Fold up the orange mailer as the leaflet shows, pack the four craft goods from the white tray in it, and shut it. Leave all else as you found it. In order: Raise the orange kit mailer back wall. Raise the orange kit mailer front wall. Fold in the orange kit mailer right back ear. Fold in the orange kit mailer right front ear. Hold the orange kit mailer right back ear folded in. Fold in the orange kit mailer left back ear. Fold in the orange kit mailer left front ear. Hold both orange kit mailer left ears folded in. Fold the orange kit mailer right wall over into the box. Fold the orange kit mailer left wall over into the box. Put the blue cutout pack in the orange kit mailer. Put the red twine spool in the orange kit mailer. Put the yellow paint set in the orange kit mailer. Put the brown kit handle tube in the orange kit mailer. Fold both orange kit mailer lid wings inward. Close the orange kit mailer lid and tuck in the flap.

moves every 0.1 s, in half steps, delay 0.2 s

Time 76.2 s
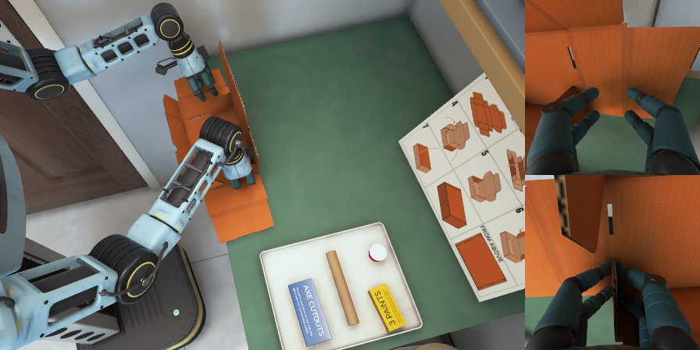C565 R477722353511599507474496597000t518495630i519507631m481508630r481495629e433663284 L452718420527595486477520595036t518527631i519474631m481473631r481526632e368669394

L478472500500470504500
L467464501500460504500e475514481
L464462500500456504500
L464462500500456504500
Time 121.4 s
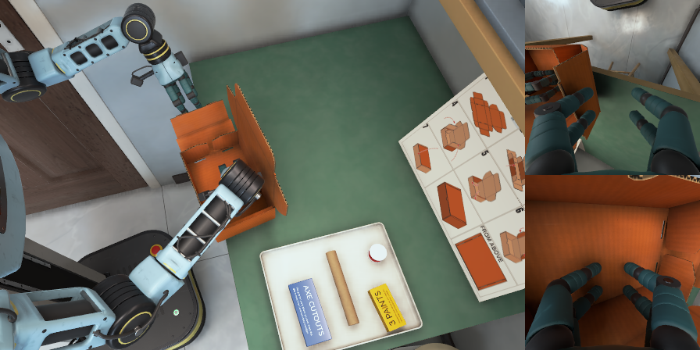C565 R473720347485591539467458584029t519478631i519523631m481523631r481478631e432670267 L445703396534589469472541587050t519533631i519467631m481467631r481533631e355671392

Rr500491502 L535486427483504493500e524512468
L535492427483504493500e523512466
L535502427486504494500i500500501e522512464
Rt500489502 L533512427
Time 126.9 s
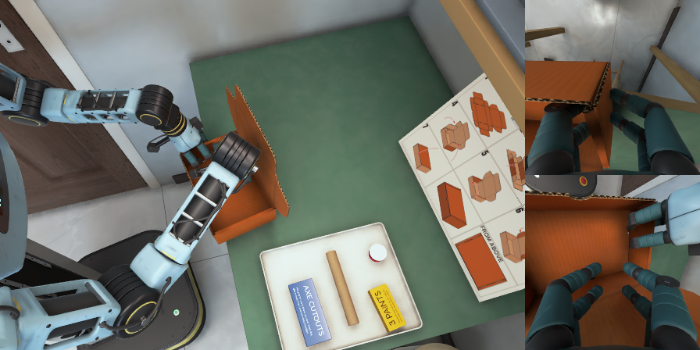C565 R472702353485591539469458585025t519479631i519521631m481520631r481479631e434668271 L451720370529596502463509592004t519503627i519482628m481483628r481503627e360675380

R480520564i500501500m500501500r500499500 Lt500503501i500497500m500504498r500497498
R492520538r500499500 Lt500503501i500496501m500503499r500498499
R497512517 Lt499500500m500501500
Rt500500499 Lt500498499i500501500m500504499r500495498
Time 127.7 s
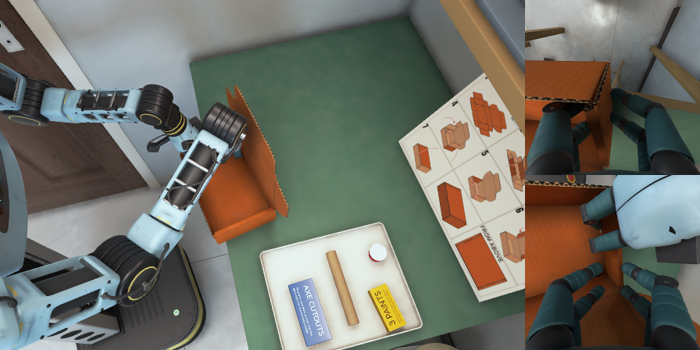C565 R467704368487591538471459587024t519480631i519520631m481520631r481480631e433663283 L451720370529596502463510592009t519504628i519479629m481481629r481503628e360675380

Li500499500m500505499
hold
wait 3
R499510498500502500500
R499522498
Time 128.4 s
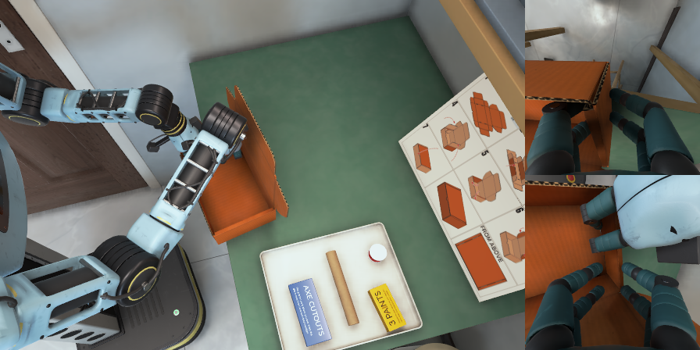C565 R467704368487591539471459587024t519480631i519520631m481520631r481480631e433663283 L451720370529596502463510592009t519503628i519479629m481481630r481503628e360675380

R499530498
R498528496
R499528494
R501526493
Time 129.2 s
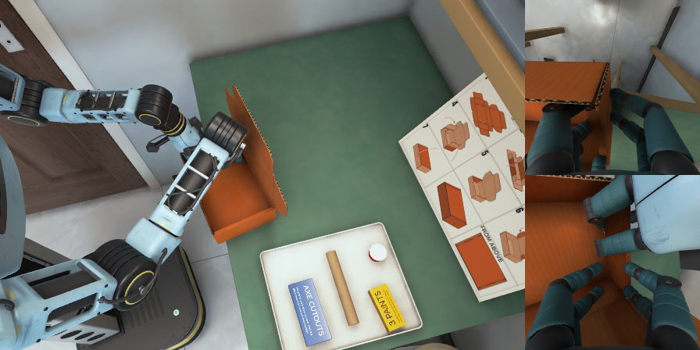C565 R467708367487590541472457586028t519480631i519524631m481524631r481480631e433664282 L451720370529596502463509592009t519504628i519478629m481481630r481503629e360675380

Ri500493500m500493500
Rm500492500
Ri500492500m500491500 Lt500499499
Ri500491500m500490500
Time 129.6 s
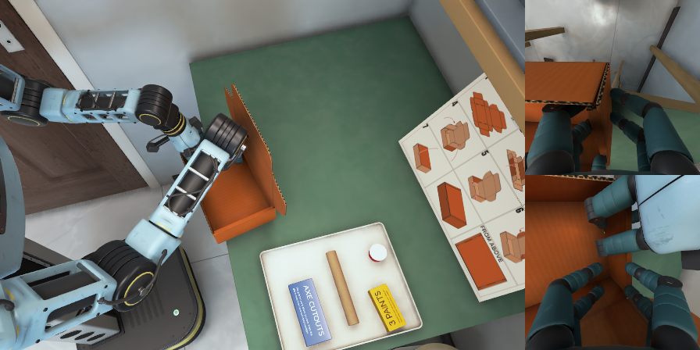C565 R467709367487590541472457585028t519480631i519524631m481525631r481480631e433664281 L451720370529596502463509592009t519504629i519478629m481481630r481503629e360675380

R499514498t500497500i500494500m500493500r500497500
R498504501
R497482495r500497500
R502454481
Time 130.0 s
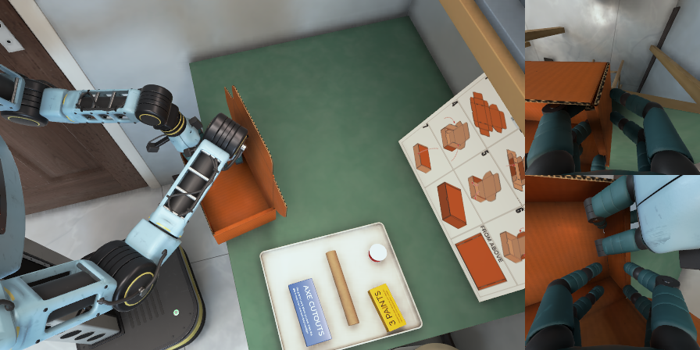C565 R467708367487590541472457586028t519478631i519523632m481523632r481479631e433664281 L451720370529596502463509592009t519504628i519478629m481481630r481503629e360675380

R504432455i500498499
R507428425i500503499m500503499e500518460
R504444424i500504500m500505500
R504468446i500504500
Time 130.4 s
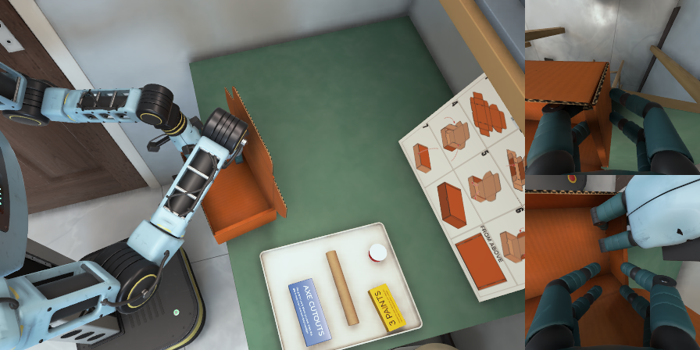C565 R468701364487591539472459587025t519477631i519519631m481518631r481477631e433665280 L451720370529596502463510592009t519503628i519478629m481480630r481502628e360675380

hold
R500496491
hold
hold
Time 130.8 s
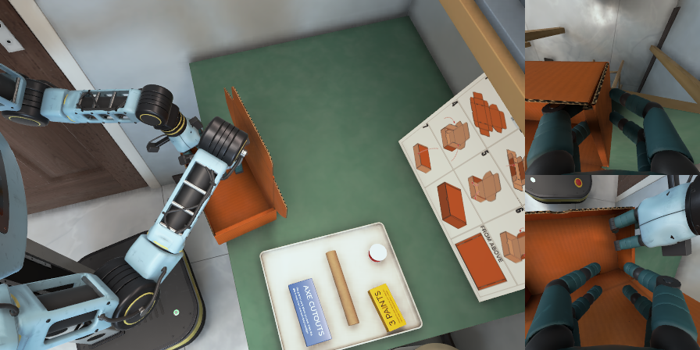C565 R469696355487591539472459587030t519477631i519523631m481522631r481477631e433667274 L451720370529596502463510592009t519503628i519478629m481480630r481502628e360675380

hold
R505484479500512509500 Lt500501500r500499499
R512468462501522520500 L497494499t500508502i500501501m500502500r500506501
R517458449500530527500 L497464499t500514503i500501502m500500501r500514503
R517456444500532531500 L499430498t500514503r500516503
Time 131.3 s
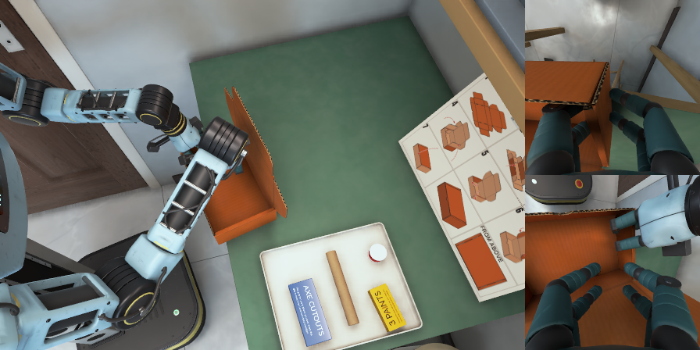C565 R469694354486591539476459588030t519477631i519523631m481523631r481477631e433668274 L451720370529596502463510592010t519504628i519478629m481480630r481503628e360675380

R516456443498534532500e511498486 L503406496501500502500t500509501i500501501
R516454443498534532500e520496477 L509406496499500507500
R518454442498534532500e525494470 L526432489499498521500r500503500
R520454441501532533500e528494466 L542462481497498533500
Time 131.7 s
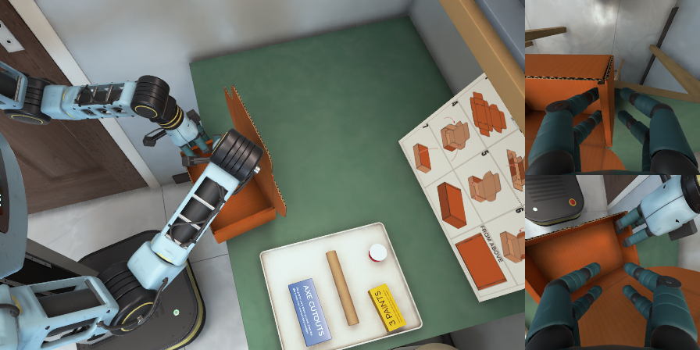C565 R472688346479588542497456590030t519477631i519523631m481523631r481477631e433668272 L451711370529596502463510592023t519518631i519479631m481480631r481517631e362675381

R518454442501532533500e527492464 L553482476497496542500
R519454444501532533500e526492462 L554490475497496542500
R520454445498534532500e526490462 L538492481497498530500
R520454450498534532500e529488463
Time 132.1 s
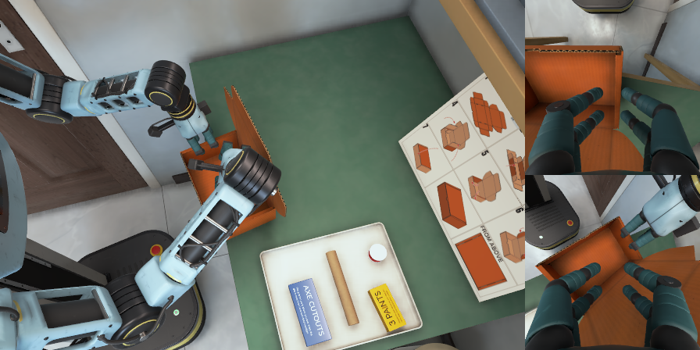C565 R475679335471583548525458587030t519477631i519523631m481523631r481477631e438667265 L458703368510599501460504591024t519520631i519480631m481480631r481520631e383670377

R523454457500532531500e530486467
R524456463500532531500e529484470
R529458468501532533500e530480471 L498498501500500500500
R533460472501534533500e530478471
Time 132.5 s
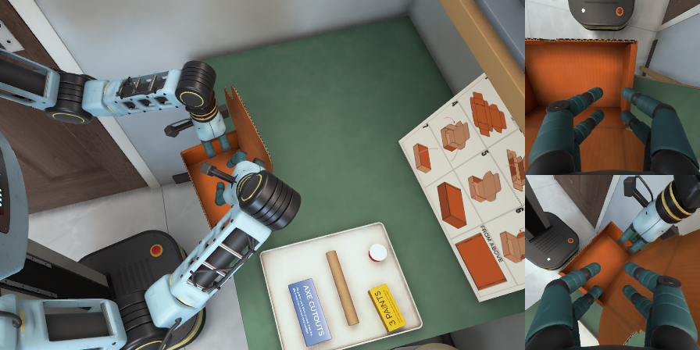C565 R479672327466577554549465580030t519477631i519523631m481523631r481477631e442665259 L461702366500600500459500591024t519520631i519480631m481480631r481520631e388668376

R538462477501534533500e531476473
R537462479500534531500e531476473 L497500499
R538462481500532531500e531474473 L497500499
R538462483500532531500e529474474
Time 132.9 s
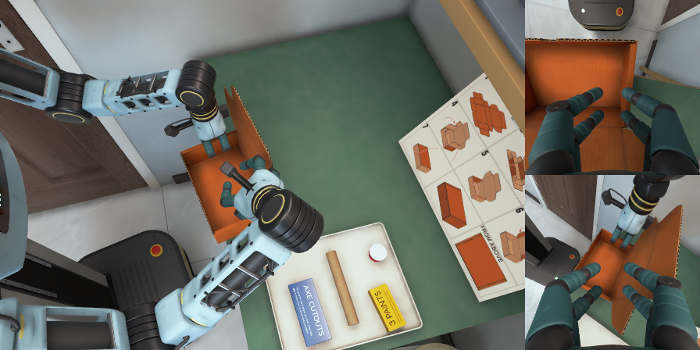C565 R484666323464571560567475570030t519477631i519523631m481523631r481477631e446663255 L462702366500600500459500591024t519520631i519480631m481480631r481520631e389668376

R541462484500534531500e529472474
R541462488500534531500e528470475
R550466502500530527500e536460482
R557470516500526522500e539456498
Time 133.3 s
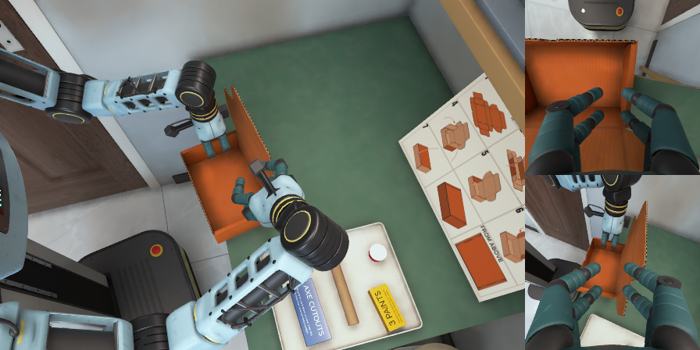C565 R491659320463564567582489556030t519477631i519523631m481523631r481477631e451658250 L462702366500600500459500591024t519520631i519480631m481480631r481520631e389668376

R545480518
R524490512501510506500
R505496506501504502500
hold
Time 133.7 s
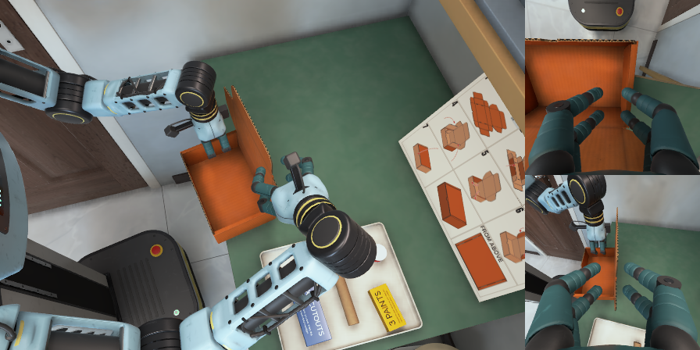C565 R500654322465559573591502542030t519477631i519523631m481523631r481477631e457651249 L462702366500600500459500591024t519520631i519480631m481480631r481520631e389668376

hold
hold
hold
hold
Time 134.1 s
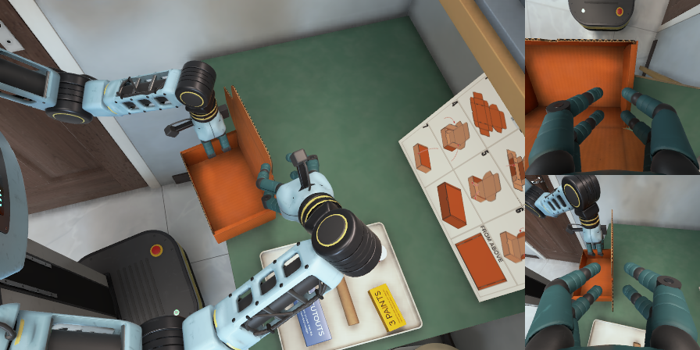C565 R501654322465558573591503541030t519477631i519523631m481523631r481477631e457651249 L462702366500600500459500591024t519520631i519480631m481480631r481520631e389668376

hold
R496498502 L496498502
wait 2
R496500502 L496500504
L495502507500502500500
L495510507
L496520504
L498528501
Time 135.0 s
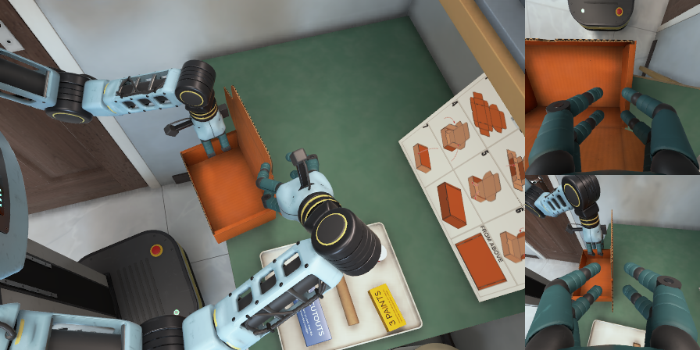C565 R501654323465558573591503541030t519477631i519523631m481523631r481477631e457652249 L461702366500600500459500591024t519520631i519480631m481480631r481520631e388668377

L497532499
L497532499
L497538499
R501500502 L497538499t500501501
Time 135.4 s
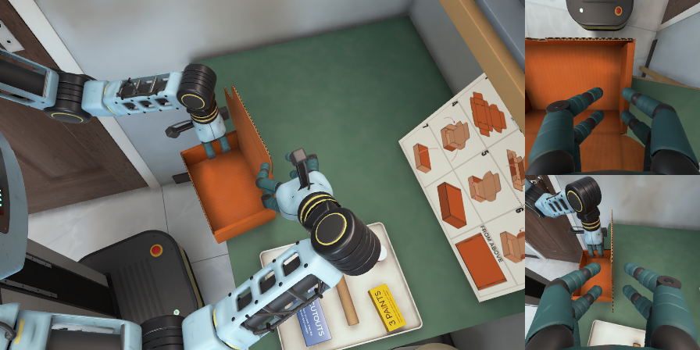C565 R500654322466559573591502541030t519477631i519523631m481523631r481477631e457651249 L461705367500600500460500592023t519519630i519480631m481480631r481519631e387668377

hold
Lt500500501i500505498m500505498r500498500
Lt500496500i500512496m500513496r500491498
L499534498t500491498i500519493m500519493r500484495
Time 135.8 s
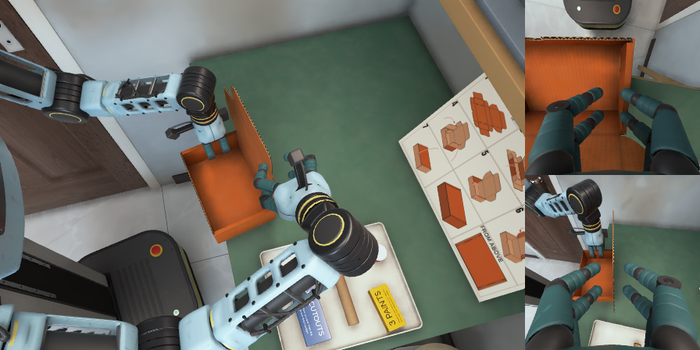C565 R500654322466558573591502541030t519477631i519523631m481523631r481477631e457651250 L461706367500600502460498592022t519518629i519480631m481480631r481518629e388668377

Lr500484495
Lt500494500i500507498m500506498r500490498
Lt500508506i500484506m500485505r500513505
L498494496497498495500t500514505i500480506m500482505r500516505
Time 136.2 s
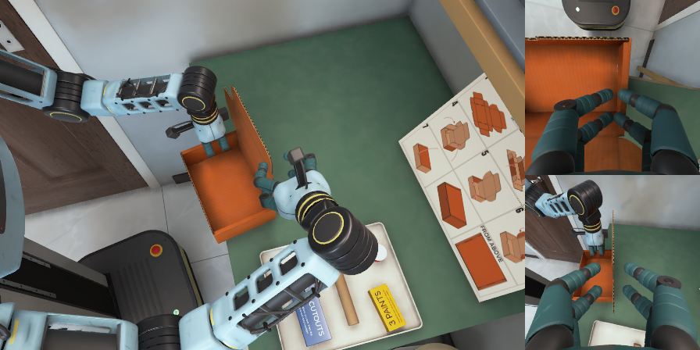C565 R500654323466559573591502541030t519477631i519523631m481523631r481477631e457651250 L461707368499600502460498592000t519512626i519497625m481495626r481507626e388669376

L489450501500500491500t500513503
L475436504501500484500t500506500m500492501
L462450508503502471500t500501500r500503500
L452476511504502464500t500499500
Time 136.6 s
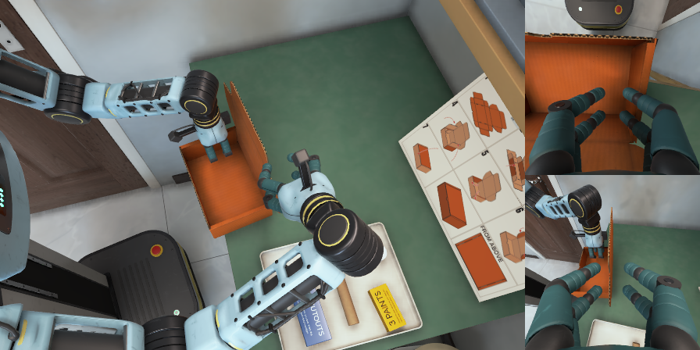C565 R501654322466558573591502541030t519477631i519523631m481523631r481477631e457652249 L461706367502600500460500592028t519524631i519479631m481479631r481521631e385670377

L446498514506502459500
L454522510505502466500
L469552505503502479500e420512502
L485578501e449508492
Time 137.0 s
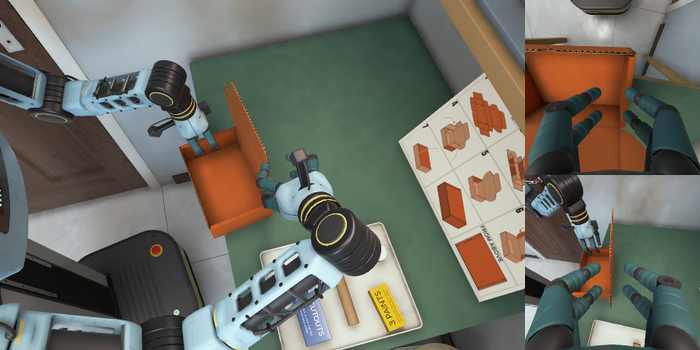C565 R501654323465558573591503541030t519477631i519523631m481523631r481477631e457651249 L454702369522598503461506592030t519524631i519477631m481477631r481523631e368674381

L496592500
L498580501
L497550499
hold
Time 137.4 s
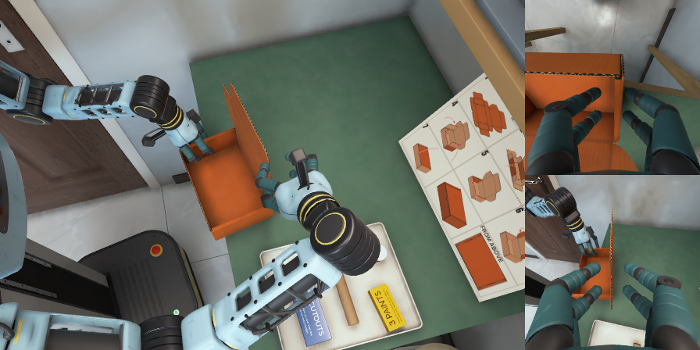C565 R500654323465559573591503541030t519477631i519523631m481523631r481477631e457651249 L452713369528596503462508592030t519524631i519477631m481477631r481523631e362675380

hold
hold
hold
hold
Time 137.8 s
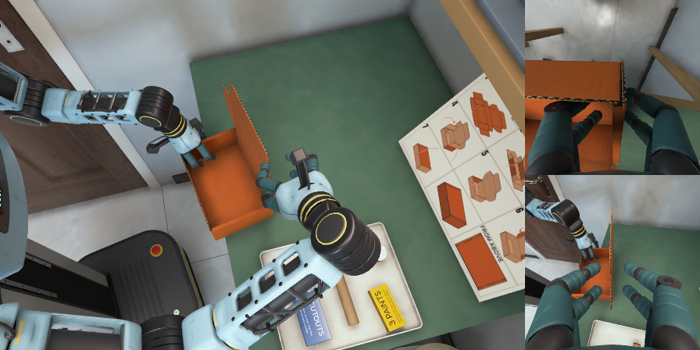C565 R500654323465559573591502541030t519477631i519523631m481523631r481477631e457651249 L451719369528596503463508592030t519523631i519477631m481477631r481523631e361675380

hold
Lt500494500i500505500m500505500r500495500
hold
Lt500494500i500505500m500505500r500495500
Lt500494500i500505500m500505500r500495500
Lt500494499i500505500m500505500r500495500
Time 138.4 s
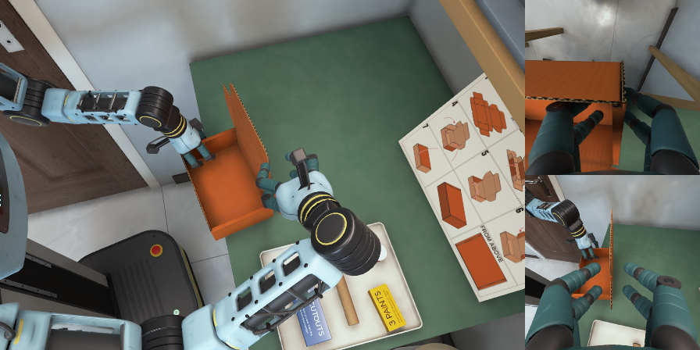C565 R500654323465559573591502541030t519477631i519523631m481523631r481477631e457651249 L451719369528596503463508592021t519519632i519481631m481481631r481519631e361675380

Lt500494499i500505500m500505500r500495500
Lt500494500i500505500m500505500r500495500
Lt500495500i500505500m500505500r500495500
Lt500501500i500501500m500505500r500495500
